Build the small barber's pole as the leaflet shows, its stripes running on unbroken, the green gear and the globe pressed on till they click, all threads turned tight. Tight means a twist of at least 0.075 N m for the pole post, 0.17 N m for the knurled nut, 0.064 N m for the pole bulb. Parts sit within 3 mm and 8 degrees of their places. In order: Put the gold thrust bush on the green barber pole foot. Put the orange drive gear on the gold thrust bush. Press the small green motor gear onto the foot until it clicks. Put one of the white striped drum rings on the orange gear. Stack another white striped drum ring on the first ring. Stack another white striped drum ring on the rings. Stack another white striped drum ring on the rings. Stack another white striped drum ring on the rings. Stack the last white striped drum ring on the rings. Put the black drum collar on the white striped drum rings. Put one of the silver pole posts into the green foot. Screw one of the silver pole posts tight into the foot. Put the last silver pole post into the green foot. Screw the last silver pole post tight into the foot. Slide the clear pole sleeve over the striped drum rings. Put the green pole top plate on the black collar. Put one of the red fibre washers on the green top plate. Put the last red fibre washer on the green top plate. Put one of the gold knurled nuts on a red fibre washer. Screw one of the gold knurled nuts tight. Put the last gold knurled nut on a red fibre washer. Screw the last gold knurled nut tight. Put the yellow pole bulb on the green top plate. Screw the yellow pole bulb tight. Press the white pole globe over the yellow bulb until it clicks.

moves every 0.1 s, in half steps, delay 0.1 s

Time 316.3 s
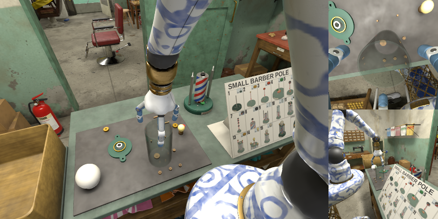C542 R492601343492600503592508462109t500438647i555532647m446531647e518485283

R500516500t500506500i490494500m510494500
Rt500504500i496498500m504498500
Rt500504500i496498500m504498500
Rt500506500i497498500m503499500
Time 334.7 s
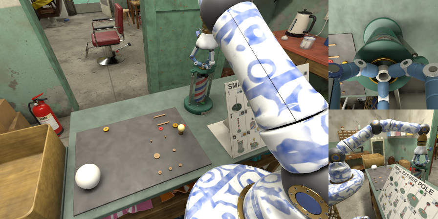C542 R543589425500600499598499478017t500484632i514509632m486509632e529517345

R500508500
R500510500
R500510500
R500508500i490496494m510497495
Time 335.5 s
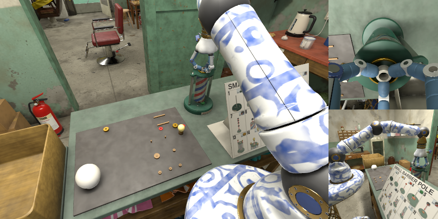C542 R543594425500600499598500478017t500484631i514509632m486509632e528519346

R500498500
hold
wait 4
Rt500504498i492497495m508497495
Rt500502499i497499498m503499498
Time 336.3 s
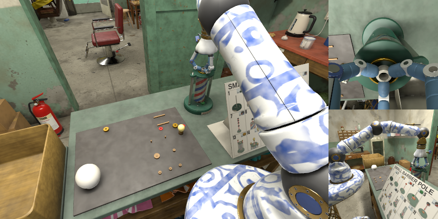C542 R543594425500600500598499478017t500484631i514509632m486509632e528519346

Rt500499500i501500500m499500500
R502498499i501500500m499501500
Rt500498500i501501500m499501500
R500498500t500498500i502501500m498501500
R500490500t500495500i504503500m496502500
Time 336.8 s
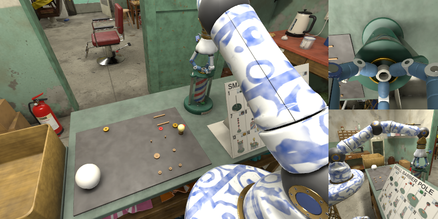C542 R543593425500600500598500478022t500481632i516510633m484510633e529518346

R500484500i504502500
R500480500m497501500
R500482500
R502488499
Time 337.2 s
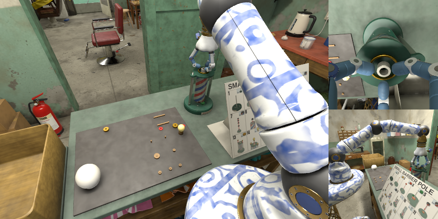C542 R543590425500600500598500478030t500477632i520512633m480512633e529517345

hold
hold
hold
R497478499503490501500t500506501i496497500m504497500
R491458491503476501500
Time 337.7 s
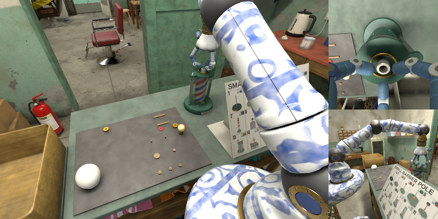C542 R543589425500600500598500479030t500477632i520512633m480512633e529516344

R464460467505454502500i496497500m504497500
R437476445507436501500t500504500i495497500m505498500
R419506430507434501500t500501498i497498498m503499498
R414536424506440503500t500501500i498499500m502499500
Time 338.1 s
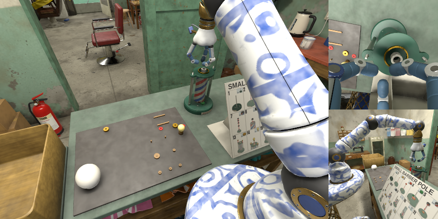C542 R533582416499600505599501516017t500484633i515509633m485509633e524504332

R413552422505444504500t500501499i498499499m502498499
R414554424505446504500t500504498i494497497m505497497
R417556426505446504500t500501500i499499500m501499500
R423562432505444504500t500503499i496498498m504498498
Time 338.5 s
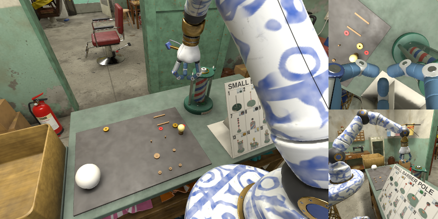C542 R514593399493599508583502556010t500486631i511506631m489506631e521496320

R430574437503442505500t500498502i503501502m498501502
R440582446501444506500e488512507
R451592456501444506500
R462598466502446508500
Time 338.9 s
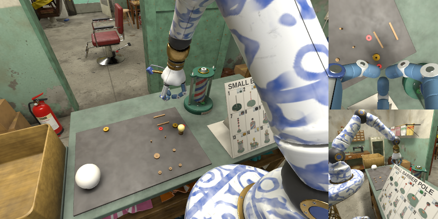C542 R500610386486599506552502585012t500485633i512507632m488507632e518498321

R474600477500450509500
R483600484499454507500
R492584493500462504500
R498562496500474504500
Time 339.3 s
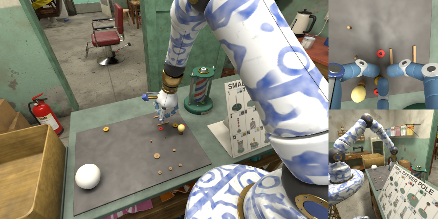C542 R494632381481598500518504598013t500485633i513507632m487507632e519508333

R500536500500486504500
R500514500501494502500
R500502500
hold
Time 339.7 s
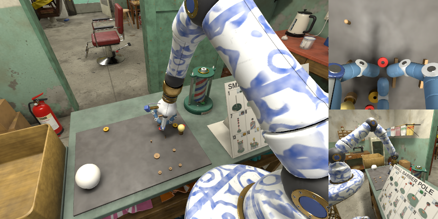C542 R494638381479598498508504600013t500485633i513507632m487507632e520511336

hold
R499502498
R496504497
R492504498
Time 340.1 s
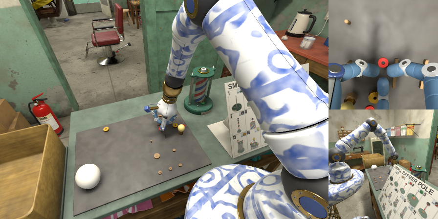C542 R494639381479598498508503600013t500485633i513507632m487507632e520512336

R490504498
R491506496
R491506496
R492504498
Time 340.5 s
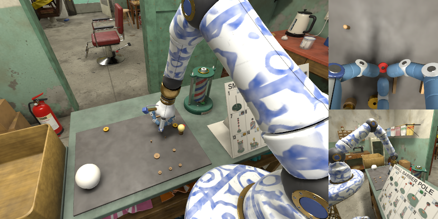C542 R492640380479598498508504600013t500485633i513507632m487507632e519513336

R492504498
R492504498
R490504498
R490506498
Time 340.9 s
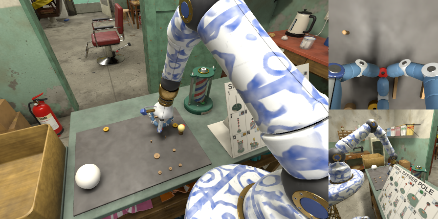C542 R490641380479598498508504600013t500485633i513507632m487507632e517513336

R492508498
R496508497
R499508498
R500510500
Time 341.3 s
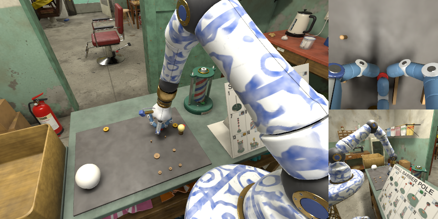C542 R489643379479598498508504600013t500485633i513507632m487507632e517515336

R500510500
R500498500
Rm497502503
hold
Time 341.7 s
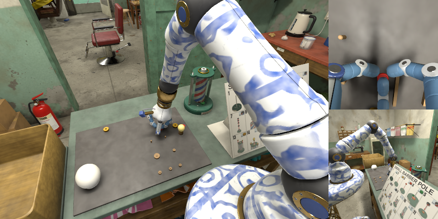C542 R489643379479598498508503600013t500485633i513507632m488507632e517515337

Rm499501501
hold
Rm499501501
hold
R499502498
R497504495
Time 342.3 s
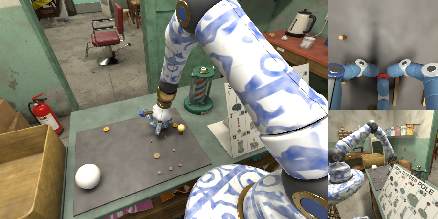C542 R489643379479598498509503600014t500485633i513507632m488507632e517515337

R493504488m498501502
R493502483
R493502483m497501503
R493502488m497501503
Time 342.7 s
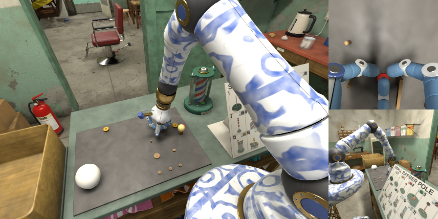C542 R487643376479598499509503600013t500485633i513507632m488507632e516514336

R496502493
Rm497501503
Rm496501503
hold
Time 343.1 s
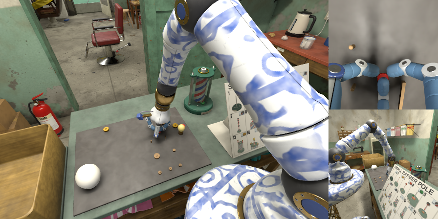C542 R487643375479598498509503600013t500485633i513507632m488507632e516514335

R500502500499498498500t500497500i503502500m493503503
R500492500500498496500t500493500i506504500m488506503
R503478501501496493500i506504500m487507502
R510458506501492486500m493504500
R515450510503490480500m501500498
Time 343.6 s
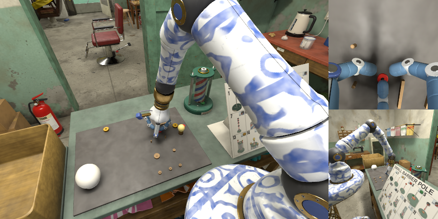C542 R488640376483599498506503600029t500478633i518510632m477513635e513511331

R514488509502490478500
R510526506503490480500m504498499
R505534504501492486500
R501522502501496493500
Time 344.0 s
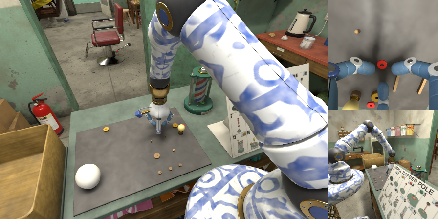C542 R490640377498600499499500600029t500478633i519511633m480512633e506515327

hold
hold
hold
R499502498
R501506497
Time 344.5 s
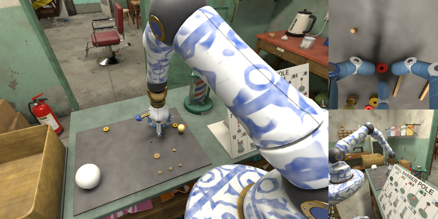C542 R491641377500600500498500600029t500478633i519511633m481511633e505516328

R503508496
R502508499
R502510499
R500510500
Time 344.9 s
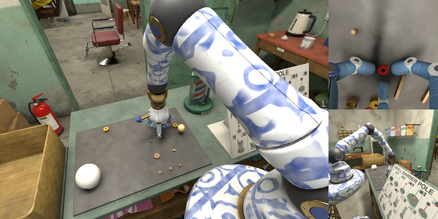C542 R491643377500600500498500600029t500478633i519511633m481511633e505517328

R500510500
R500510500
R500508500
R500500500
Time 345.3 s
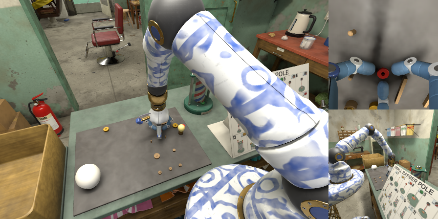C542 R491645377500600500498500600028t500478633i519511632m481511632e504518329

hold
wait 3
Rm499501500
Rt500504500i496498500m504498500
Rt500509500i492495500
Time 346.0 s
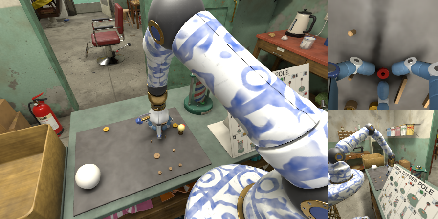C542 R491645377500600500498500600028t500478633i519511632m481511632e504518329

Rt500504500i496498500
Rt500504500i496498500m504497500
Rt500503500i497498500m504497500
Rm504498500
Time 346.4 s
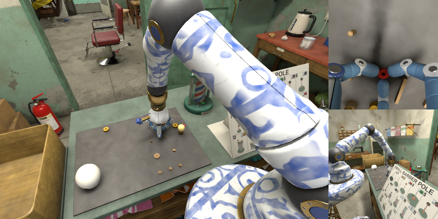C542 R491645377500600500498500600016t500484633i514508632m485508633e504518329

Rt500500499i497498499m502499499
Rt500501498i496498497m504498497
hold
Rt500503498i495498497m505498497
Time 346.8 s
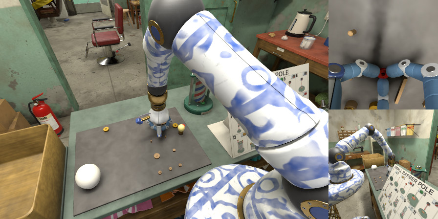C542 R491645377500600500498500600013t500485632i512507632m487507632e504518329

Rt500504499m505497498
Rt500505498i495497497m505497497
Ri494497497m506496497
Rt500505497i493496496m507495495
hold
R500494500
R502476499
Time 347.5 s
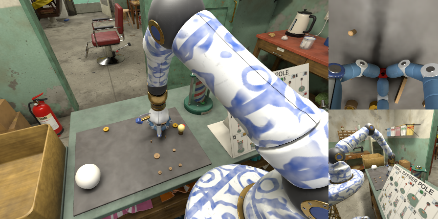C542 R491644377500600500498500600012t500485632i512507632m487507632e505518328

R504448503
R508414507500502500500
R516396512
R527392522
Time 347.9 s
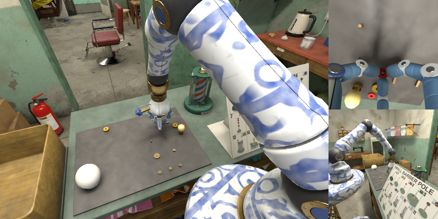C542 R493628378500600500498500600012t500485632i512507632m487507632e509508323

R540396533499502498500
R552402542
R561414551500502500500
R570428558500502500500
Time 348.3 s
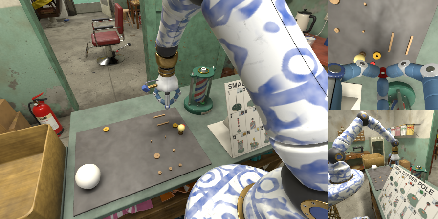C542 R503607387500600500500500600012t500485632i512507632m487507632e518499321

R577438563
R581446566499502498500
R584450568
R584450568500502500500
